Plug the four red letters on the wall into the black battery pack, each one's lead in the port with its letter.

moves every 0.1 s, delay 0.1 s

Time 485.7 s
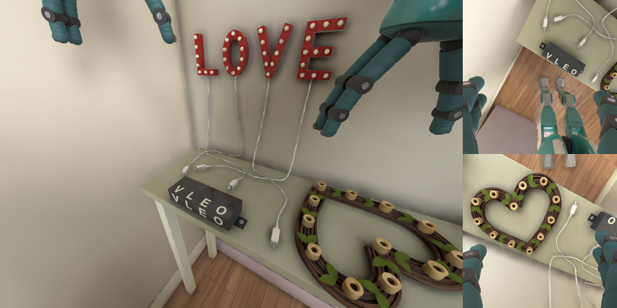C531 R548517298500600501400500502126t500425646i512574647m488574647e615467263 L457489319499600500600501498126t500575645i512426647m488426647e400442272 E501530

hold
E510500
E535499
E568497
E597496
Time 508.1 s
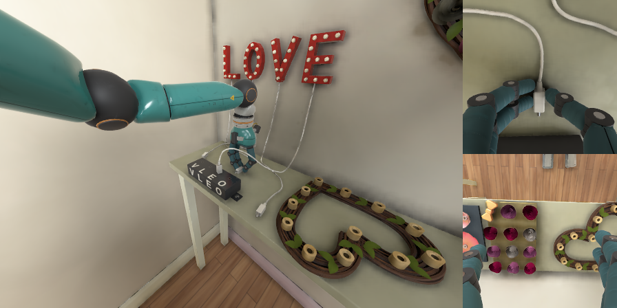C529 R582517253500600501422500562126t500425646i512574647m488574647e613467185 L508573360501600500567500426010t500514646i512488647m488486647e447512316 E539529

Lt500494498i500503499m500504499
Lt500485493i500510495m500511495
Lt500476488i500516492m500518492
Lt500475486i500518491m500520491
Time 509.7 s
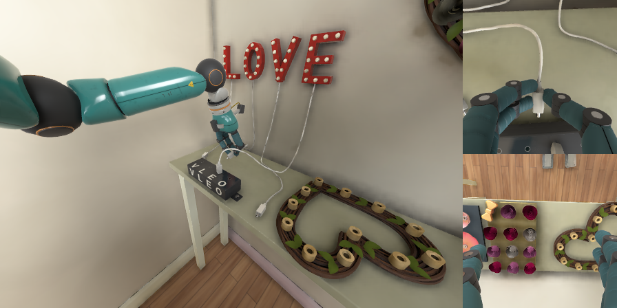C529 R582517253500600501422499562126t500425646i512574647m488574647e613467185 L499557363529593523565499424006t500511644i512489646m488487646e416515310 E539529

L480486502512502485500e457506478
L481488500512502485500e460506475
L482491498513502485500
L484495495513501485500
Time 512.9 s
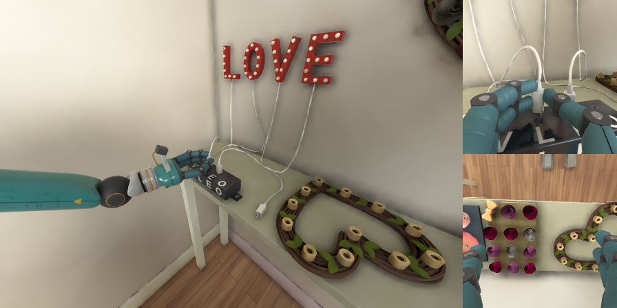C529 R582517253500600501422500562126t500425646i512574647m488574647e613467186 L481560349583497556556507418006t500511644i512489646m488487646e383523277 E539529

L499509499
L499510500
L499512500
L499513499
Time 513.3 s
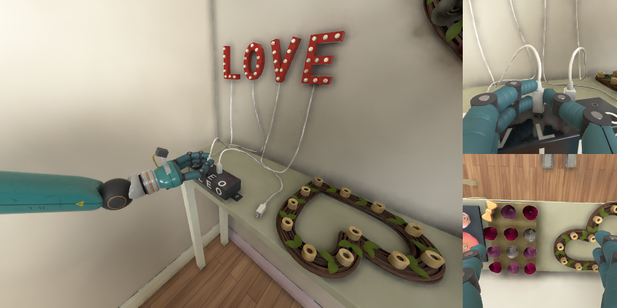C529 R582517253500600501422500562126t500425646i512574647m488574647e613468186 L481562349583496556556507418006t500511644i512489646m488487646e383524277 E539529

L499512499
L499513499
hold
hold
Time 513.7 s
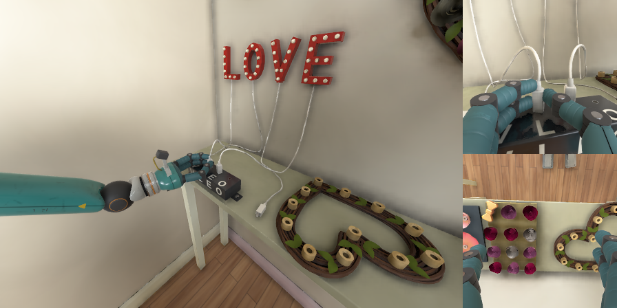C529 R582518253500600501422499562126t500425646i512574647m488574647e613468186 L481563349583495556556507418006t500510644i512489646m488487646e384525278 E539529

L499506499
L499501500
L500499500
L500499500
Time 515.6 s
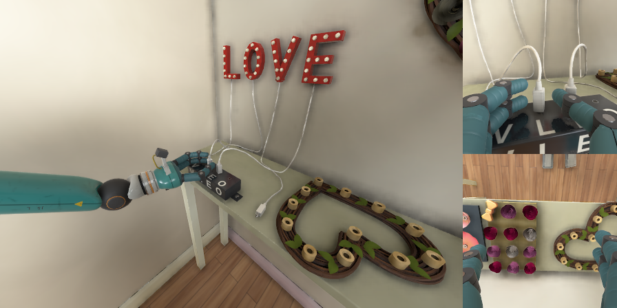C529 R582517253500600501422500562126t500425646i512574647m488574647e613467185 L481562349583498556556507418029t500523645i512478647m488478647e383523277 E539529

L496497497
L492494493499499501500
L491493490496499503500
L494494489493498506500
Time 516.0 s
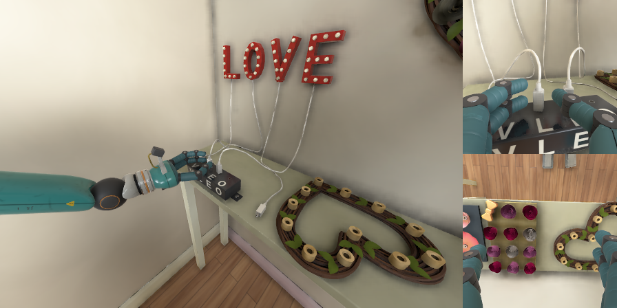C529 R582517253500600501422500562126t500425646i512574647m488574647e613467185 L479560346582501557557506418029t500523645i512478647m488478647e379521274 E539529

L498494487491497509500
L503493485489497511500
L507493484487498512500e515536444
L509494484487498512500e532543447
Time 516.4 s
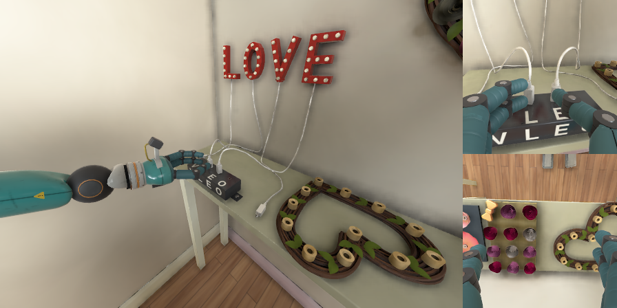C529 R582517253500600501422500562126t500425646i512574647m488574647e613467185 L479558340578522558560502420029t500523645i512478647m488478647e380529257 E539529

L511496484487497513500e539538461
L514498485487496513500
L517499486487496513500
L519499486487497513500
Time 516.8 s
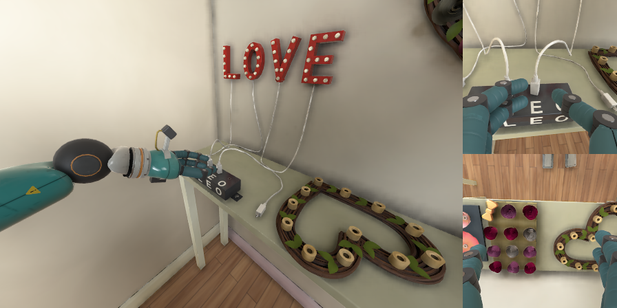C529 R582517253500600501422500562126t500425646i512574647m488574647e613467185 L485557334568547556564498423029t500523645i512478647m488478647e396543246 E539529

L521499485486497513500
L522500486486497513500e531511527
L523502487487497513500e532508531
L524503487487496513500
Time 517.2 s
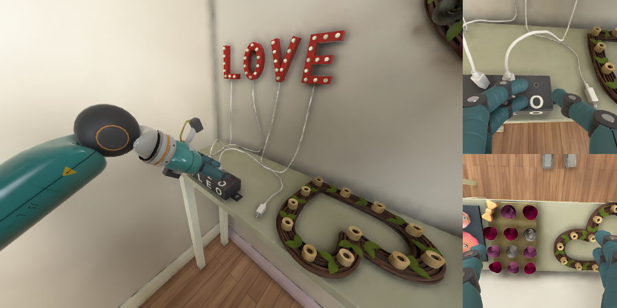C529 R582517253500600501422500562126t500425646i512574647m488574647e613467185 L494557328554569548569496427029t500523645i512478647m488478647e410548256 E539529

L525503487487496513500
L524505488487497513500e535499537
L523507489486497513500e531493542
L522508491486497513500e531490540
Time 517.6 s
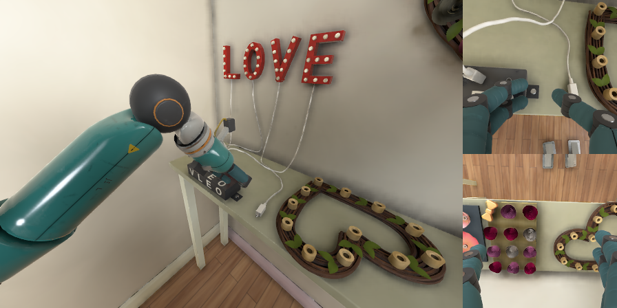C529 R582517253500600501422500562126t500425646i512574647m488574647e613467186 L504559322537586535574496433029t500523645i512478647m488478647e426548271 E539529

L521508492487497513500e532488535
L520509492487497513500e532487531
L519510493487497512500e531486527
L518510494487497512500e530486524
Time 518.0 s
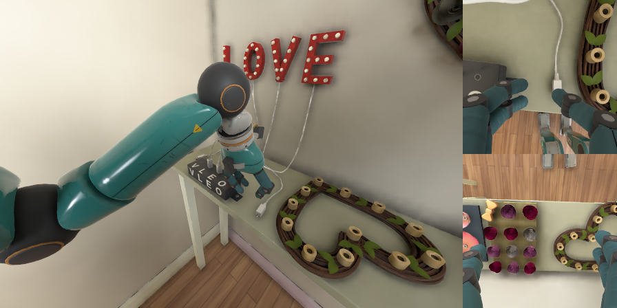C529 R582517253500600501422500562126t500425646i512574647m488574647e613467185 L512563319518597519578497437029t500523645i512478647m488478647e439542285 E539529

L516509495487497511500e528485521
L512508496489497510500e523485518
L509506497492498508500e517488513
L505505498495498505500e510492509
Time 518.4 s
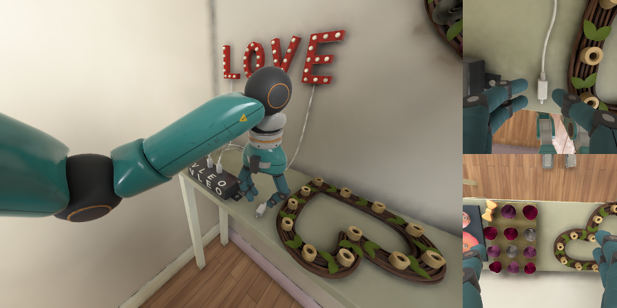C529 R582517253500600501422500562126t500425646i512574647m488574647e613467185 L517567317502600503581500441029t500523645i512478647m488478647e450536293 E539529

L503503499497499502500e504494507
hold
L501500500499500500500
hold
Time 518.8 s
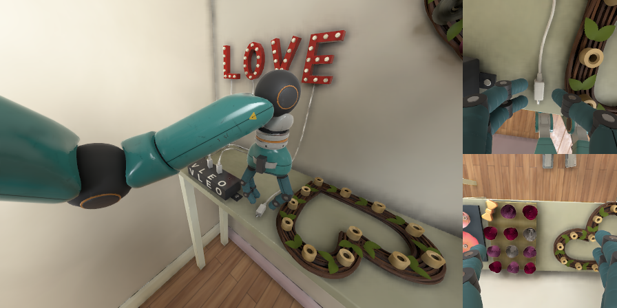C529 R582517253500600501422500562126t500425646i512574647m488574647e613467185 L518568316500600500581500442029t500523645i512478647m488478647e451535295 E539529

L500500500500500500500
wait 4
L500499500
hold
hold
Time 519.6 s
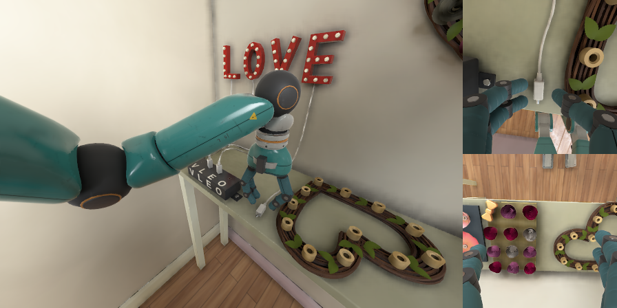C529 R582517253500600501422500562126t500425646i512574647m488574647e613467185 L518567316500600500581500442029t500523645i512478647m488478647e451534295 E539529

hold
L502505502500499500500t500498499i500503499m500502499e498497504
L502510504t500492498i500507498m500506499e497496506
L501511503t500497499i500503499m500502500e497497505
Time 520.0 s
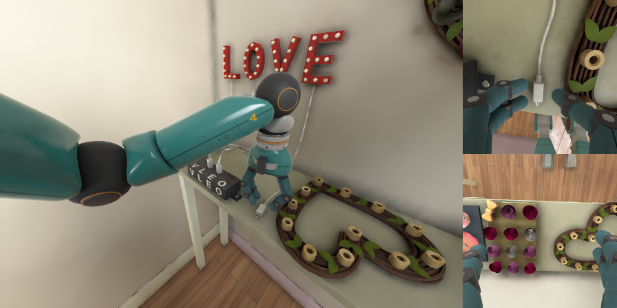C529 R582517253500600501422500562126t500425646i512574647m488574647e613467185 L519569317500600500582500443025t500521645i512480646m488480646e450534296 E539529

L500510501t500492497i500507498m500506498e496498504
L500507500t500502501i500498501m500499501e496497504
L500505500i500498501e497497504
L500503500500499500500e498498503
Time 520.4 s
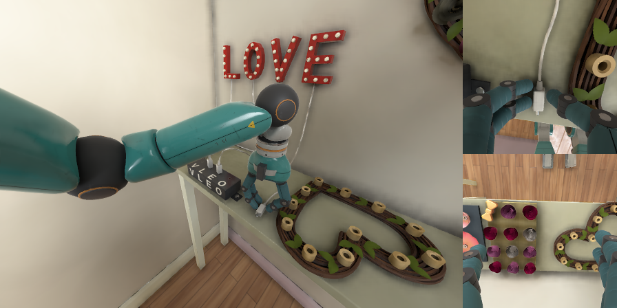C529 R582517253500600501422500562126t500425646i512574647m488574647e613467185 L519573318500600500582500443020t500518644i512482646m488482646e449532298 E539529

hold
hold
Lt500497500i500504500m500504500
Lt500496500m500505500
Li500505500
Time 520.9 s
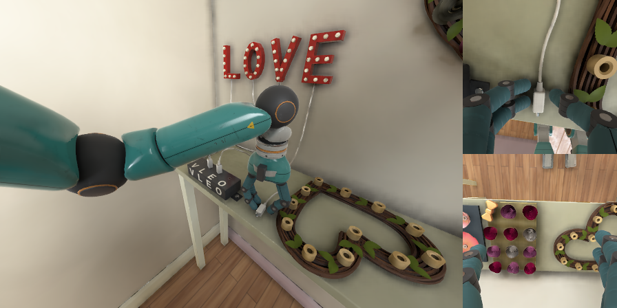C529 R582517253500600501422500562126t500425646i512574647m488574647e613467185 L519573317500600500582500443018t500518645i512483646m488483647e448532298 E539529

Lt500496500i500505500m500505500
Lt500496500i500505500m500505500
Lt500496500i500505500m500505500
Lt500501500i500505500m500501500
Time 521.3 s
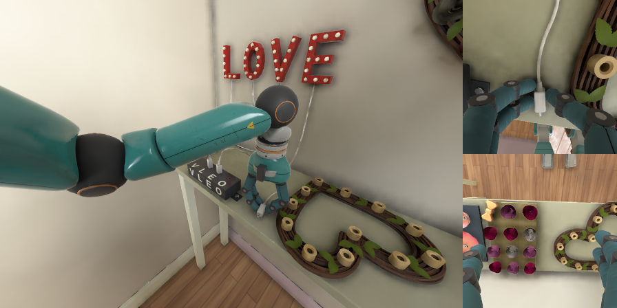C529 R582517253500600501422500562126t500425646i512574647m488574647e613467185 L519573317500600500582500443010t500515645i512488647m488487647e448532298 E539529

Li500502500
Lt500491496i500506497m500508497
Lt500480491i500512494m500515494
Lt500474487i500517491m500520491
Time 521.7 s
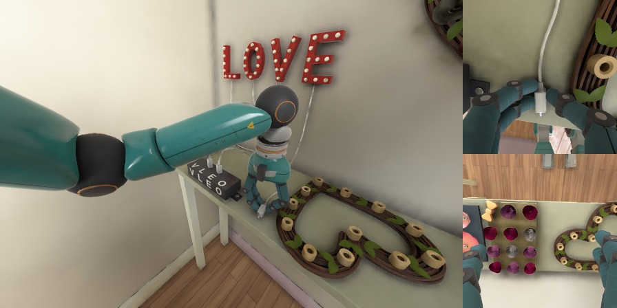C529 R582517253500600501422500562126t500425646i512574647m488574647e613467185 L519573317500600500582500443007t500513645i512490646m488488646e448532298 E539529

Li500517492
hold
Li500517492
hold
L500499500
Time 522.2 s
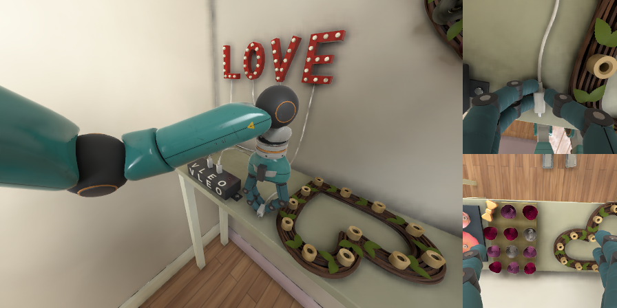C529 R582517253500600501422500562126t500425646i512574647m488574647e613467185 L519573317500600500582500443006t500512644i512491646m488488646e448532298 E539529

L500494500e499495506
L499488501e496489512
L495484502503501497500e488488515
L491482503506502494500e477488514
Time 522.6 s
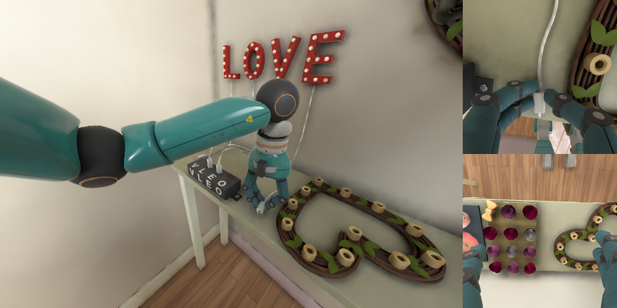C529 R582517253500600501422500562126t500425646i512574647m488574647e613467185 L518568318502600502582500443006t500512644i512491646m488488647e446529303 E539529

L485483504508503492500e467490512
L482480506511504489500e460492507
L478482507512504488500
L476481509513503488500
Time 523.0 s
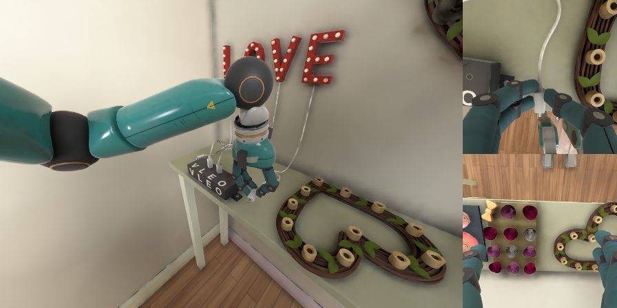C529 R582517253500600501422499562126t500425646i512574647m488574647e613467185 L511560320517597517578497438006t500512644i512491646m488488647e429525305 E539529

L475482510513503488500
L474482512512504488500
L472482514512504488500
L472483515513504488500e446488481
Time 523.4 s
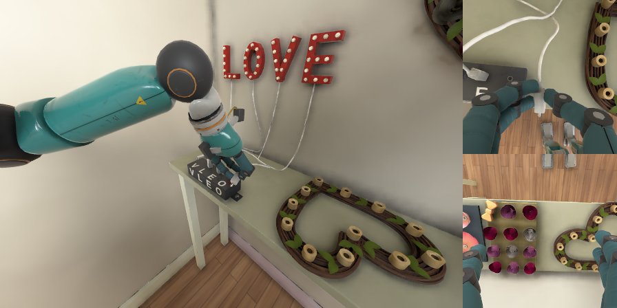C529 R582517253500600501422499562126t500425646i512574647m488574647e613467185 L500552326536587534574496433006t500512644i512491646m488488647e407521302 E539529

L473485517513504488500e448487476
L473487519513503488500
L474489521513503488500
L475491521513504487500
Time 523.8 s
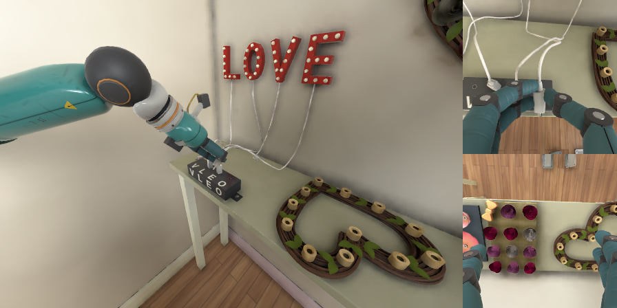C529 R582517253500600501422499562126t500425646i512574647m488574647e613468185 L488546334552571547569496428006t500512644i512491646m488488647e385515290 E539529

L477494522513504487500
L478496523513504487500
L481500523513503487500e483503470
L483504522514503487500e492512471
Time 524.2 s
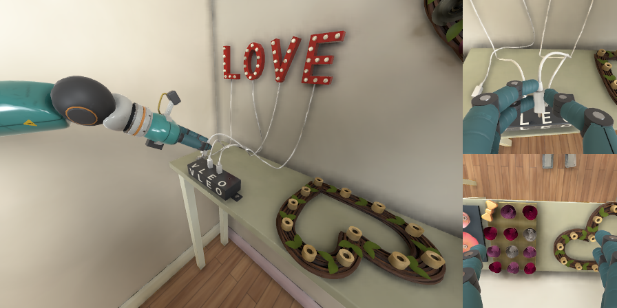C529 R582517253500600501422499562126t500425646i512574647m488574647e613467185 L479544344567550555564498423006t500512644i512491646m488488647e374511277 E539529

L485508520514503488500e496514475
L488511518513504488500e500511485
L491516515513504487500
L494517514513503487500
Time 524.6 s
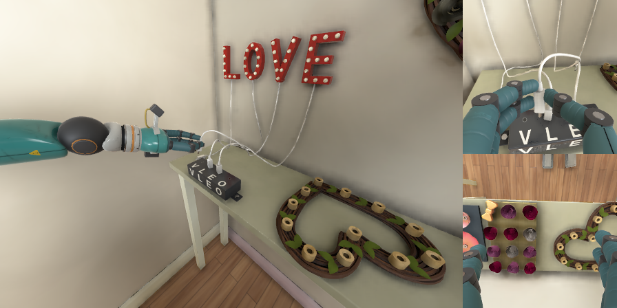C529 R582517253500600501422500562126t500425646i512574647m488574647e613467185 L474548352577526558559503420006t500512644i512491646m488488647e373515271 E539529

L497517511513503488500
L498517509511503489500e512506514
L500515506508502492500e511504515
L501510505506501495500e509504511
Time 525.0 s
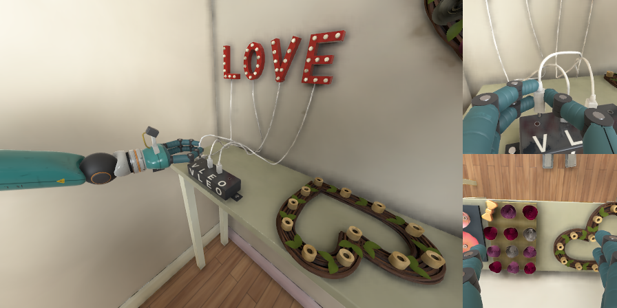C529 R582517253500600501422500562126t500425646i512574647m488574647e613467185 L473555356582504557557507418006t500512644i512491646m488488647e378518276 E539529

L501506502
L501501501501500499500
L500501500
L500501500
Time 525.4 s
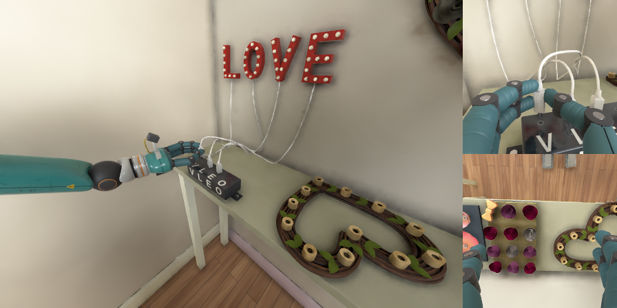C529 R582517253500600501422500562126t500425646i512574647m488574647e613467186 L473556357582500557557508418006t500512644i512491646m488488647e379519277 E539529

hold
hold
L500501500501501499500
L500504500501501498500
L501505500501500498500
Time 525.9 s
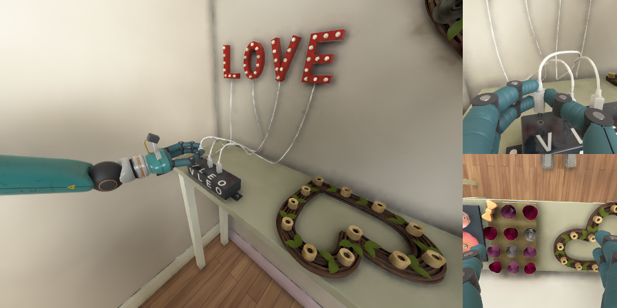C529 R582517253500600501422500562126t500425646i512574647m488574647e613467186 L473557357583499556556508418006t500512644i512491646m488488647e380519278 E539529

L501505499
L500505500
L500505500
L500505500
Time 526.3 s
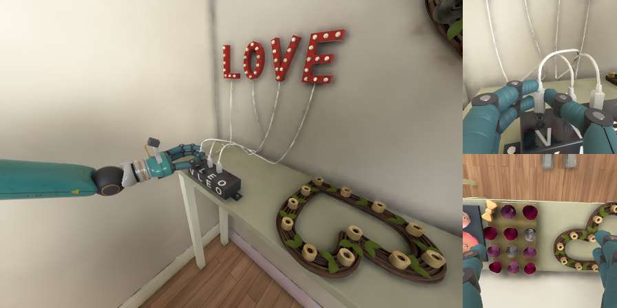C529 R582517253500600501422500562126t500425646i512574647m488574647e613467186 L474559357583498556556508418006t500512644i512491646m488488647e381521278 E539529

L499506500
L499507499
L499509499
L500509500
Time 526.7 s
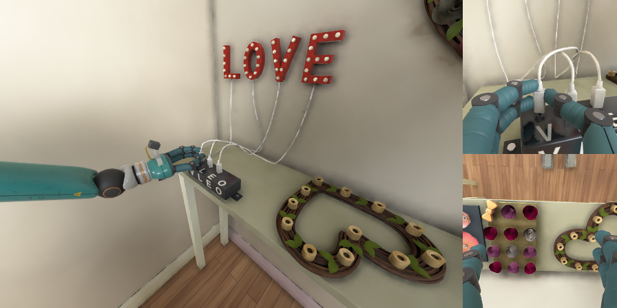C529 R582517253500600501422500562126t500425646i512574647m488574647e613467186 L473561357583497556556508418006t500512644i512490646m488488647e382522278 E539529

L500511499
L499512499e503501503
L499511500e503499505
L499513500e503500504
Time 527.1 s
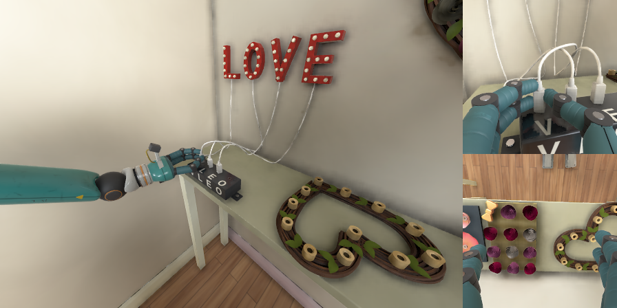C529 R582517253500600501422500562126t500425646i512574647m488574647e613467186 L474562357583496556556508418006t500512644i512490646m488488647e383522280 E539529

Le502501502
hold
hold
hold
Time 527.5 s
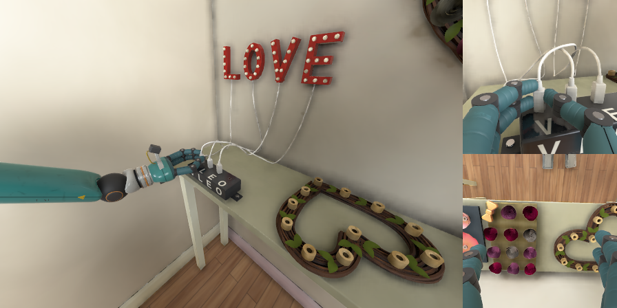C529 R582518253500600501422499562126t500425646i512574647m488574647e613468186 L474562357583495556556508418006t500512644i512490646m488488647e383522280 E539529

L499506500
L500501500
L500499500
L500499500
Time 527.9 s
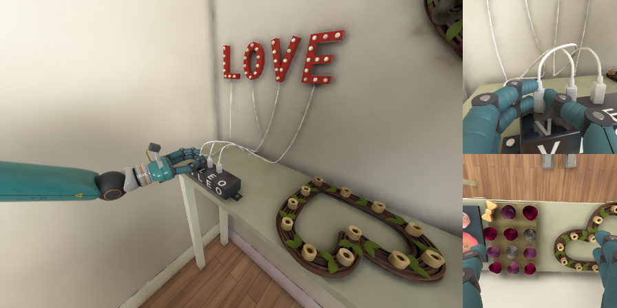C529 R582517253500600501422500562126t500425646i512574647m488574647e613467186 L473562356583498556556508418006t500512644i512490646m488488647e382520280 E539529

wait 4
Lt500481490i500515493m500517492
L500500500t500492496i500504497m500507496
Lt500506500i500492500m500495499
Lt500511502i500488501m500491500
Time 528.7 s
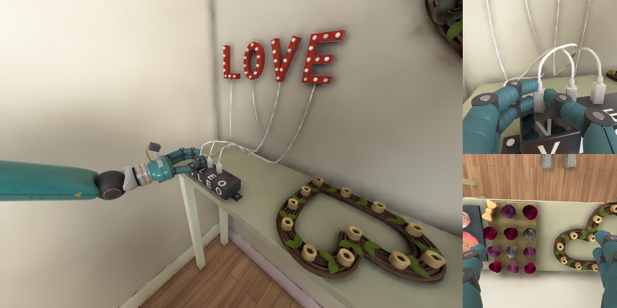C529 R582517253500600501422500562126t500425646i512574647m488574647e613467185 L473562356583498556556508418007t500512644i512490646m488487647e382520280 E539529

Lt500512502i500487501m500490500
Li500492501
Lt500503500i500497500m500497500
hold
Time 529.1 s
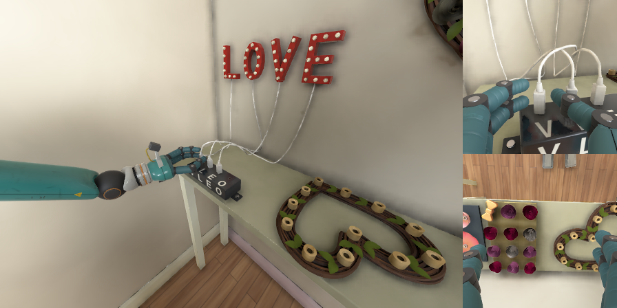C529 R582517253500600501422500562126t500425646i512574647m488574647e613467185 L473562356583498556556508418029t500524646i512478647m488478646e382520280 E539529

L500502500
hold
hold
hold
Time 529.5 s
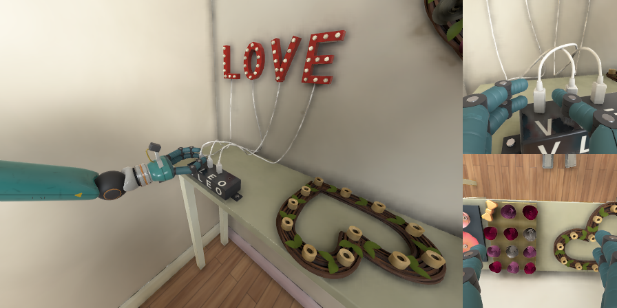C529 R582517253500600501422500562126t500425646i512574647m488574647e613467185 L473562356583498556556508418029t500523645i512478647m488478646e382521280 E539529

L495498496
L491494494500500501500
L488493496497500504500
L488493499494499508500
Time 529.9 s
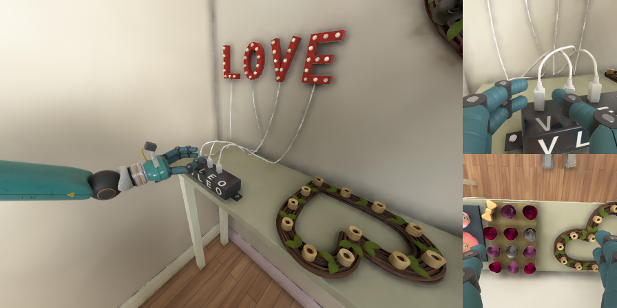C529 R582517253500600501422500562126t500425646i512574647m488574647e613467185 L470560355583501556556508418029t500523645i512478647m488478646e378517278 E539529

L489494501492499512500
L490494503490500514500
L491495506488500515500
L492496508488499515500
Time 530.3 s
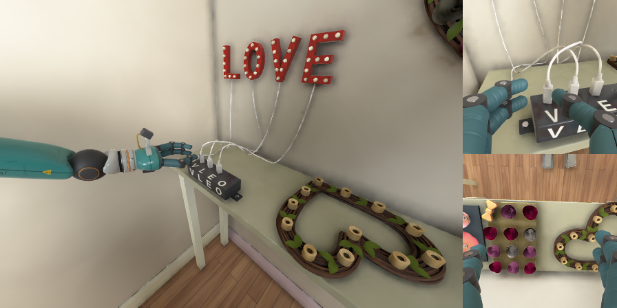C529 R582517253500600501422500562126t500425646i512574647m488574647e613467185 L465558356579526555555507417029t500523645i512478647m488478646e372505280 E539529

L493497510489499516500
L495499512489500516500
L497500514488500515500
L499501516488500515500
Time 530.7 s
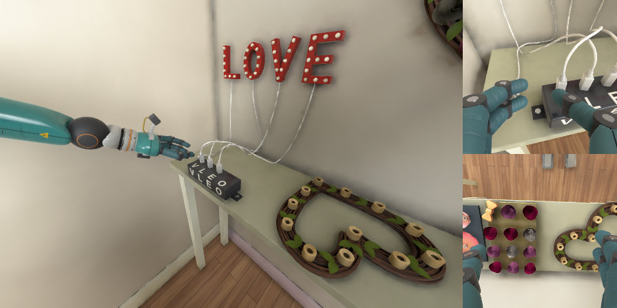C529 R582517253500600501422500562126t500425646i512574647m488574647e613467186 L463558361570552549555505417029t500523645i512478647m488478646e373490290 E539529

L501502517489499516500
L501502518489499516500e523474529
L502504517488499516500e523490524
L504504517488499516500e522503520
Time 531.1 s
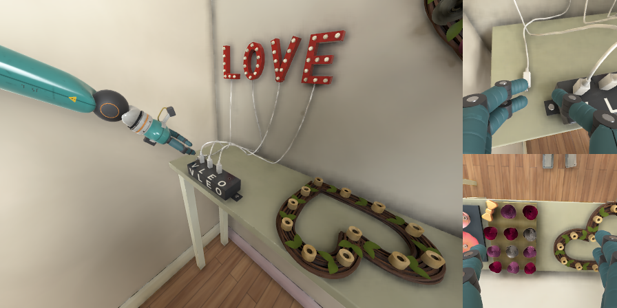C529 R582517253500600501422500562126t500425646i512574647m488574647e613467185 L463560369554574539555504417029t500523645i512478647m488478646e382479303 E539529

L507507516488499516500
L509505517489500516500
L509506515489500516500
L510507514489499515500
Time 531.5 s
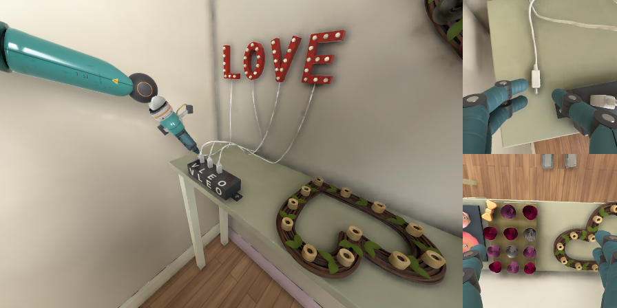C529 R582517253500600501422500562126t500425646i512574647m488574647e613467185 L465563375534591525555502416029t500523645i512478647m488478646e394485312 E539529

L510507512488499516500
L511507511488499516500
L510507509490499515500
L509507507491500514500
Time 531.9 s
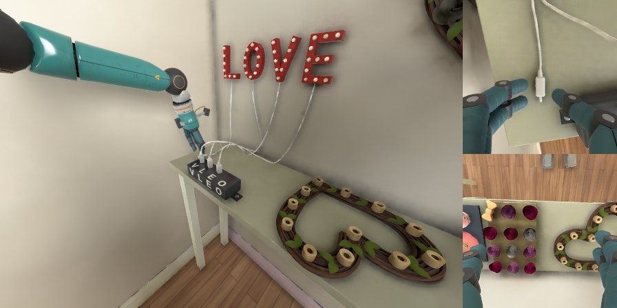C529 R582517253500600501422500562126t500425646i512574647m488574647e613467185 L469566380513599509556500417029t500523645i512478647m488478646e413491320 E539529

L507505505493500511500
L505503503495500507500
L502502502498500504500
L500501501499500502500
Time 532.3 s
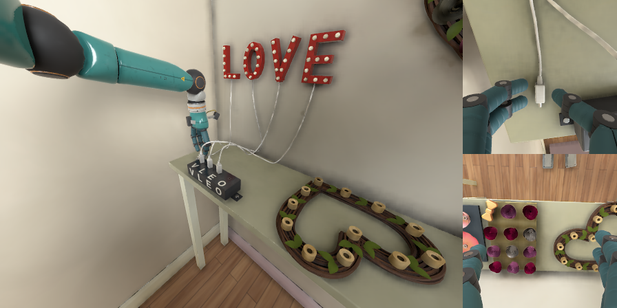C529 R582517253500600501422500562126t500425646i512574647m488574647e613467185 L471567381501600500556500417029t500523645i512478647m488478646e426492323 E539529

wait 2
L500501500
hold
L500501499500499500500t500497500i500503500m500503500
L500505499500495500500t500495498i500504499m500504499
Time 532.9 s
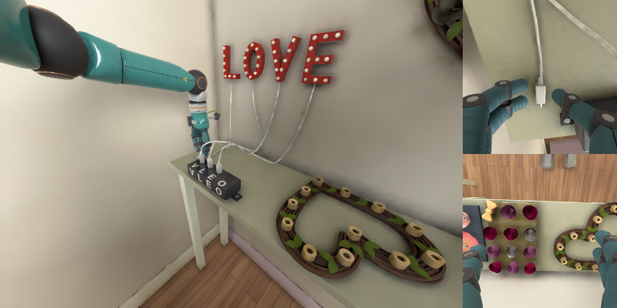C529 R582517253500600501422500562126t500425646i512574647m488574647e613467185 L471568381500600500556500417029t500523645i512478647m488478646e427492323 E539529

L500509499500492500500t500498500i500502500m500502500
L500511498t500494498i500504499m500504499
L500510499t500502501i500499501m500499501
L500508500t500496499i500504499m500504499
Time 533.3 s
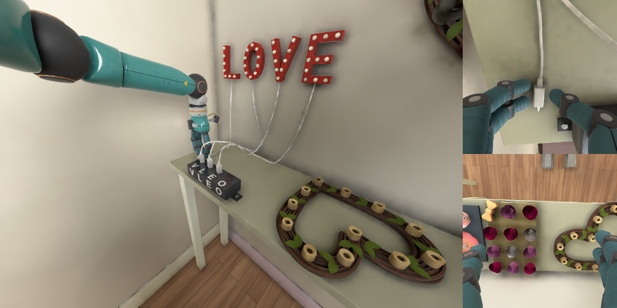C529 R582517253500600501422500562126t500425646i512574647m488574647e613467185 L471571380500600500562500422020t500518644i512481646m488481646e428494323 E539529

L500505500t500503502i500499501m500499501
L500503500t500502501i500499500
hold
hold
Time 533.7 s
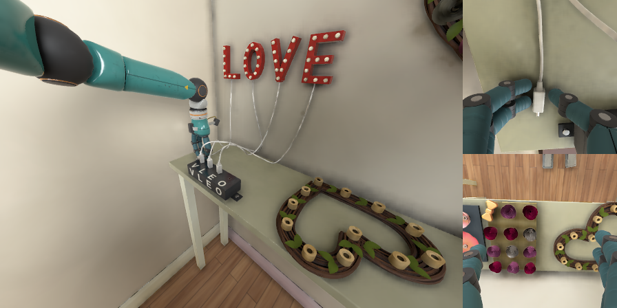C529 R582517253500600501422500562126t500425646i512574647m488574647e613467186 L471573381500600500562500422021t500520645i512481646m488482646e428495323 E539529

Lt500496500i500503500m500503500
Lm500504500
Li500504500
Lt500495500i500504500m500504500
Lt500495500i500504500m500504500
